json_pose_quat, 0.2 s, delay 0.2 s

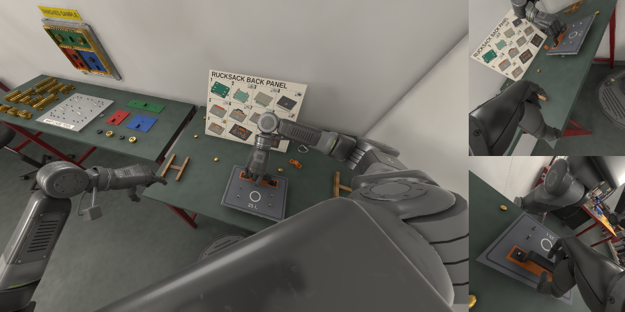R 283 -226 905, -2 2 -100, -75 66 3, 18, tips 17 23 106, 17 69 108, 6 44 66, -10 41 58, -22 41 53. L 360 151 959, 0 0 -100, -27 96 0, 55, tips 15 1 125, 15 -94 126, 6 -44 74, -10 -40 66, -21 -39 59. Base. Head -23 55. Camera 58 -28 1463, 53 -22 -82, -39 -92 0
{"right": {"position": [0.283, -0.226, 0.905], "rotation": [0.006, 0.409, -0.912, -0.012], "gripper": 0.018, "thumb": [0.017, 0.023, 0.106], "index": [0.017, 0.069, 0.108], "middle": [0.006, 0.044, 0.066], "ring": [-0.010, 0.041, 0.058], "little": [-0.022, 0.041, 0.053]}, "left": {"position": [0.360, 0.151, 0.959], "rotation": [0.002, -0.134, 0.991, 0.001], "gripper": 0.055, "thumb": [0.015, 0.001, 0.125], "index": [0.015, -0.094, 0.126], "middle": [0.006, -0.044, 0.074], "ring": [-0.010, -0.040, 0.066], "little": [-0.021, -0.039, 0.059]}, "base": [0.000, 0.000, 0.000], "head": [-0.399, 0.959]}

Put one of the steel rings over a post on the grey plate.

{"right": {"position": [0.282, -0.226, 0.913], "gripper": 0.017, "thumb": [0.017, 0.024, 0.106], "index": [0.017, 0.070, 0.108], "middle": [0.006, 0.044, 0.073], "ring": [-0.010, 0.040, 0.064], "little": [-0.022, 0.040, 0.057]}, "left": {"thumb": [0.016, 0.001, 0.124], "ring": [-0.010, -0.040, 0.065]}}
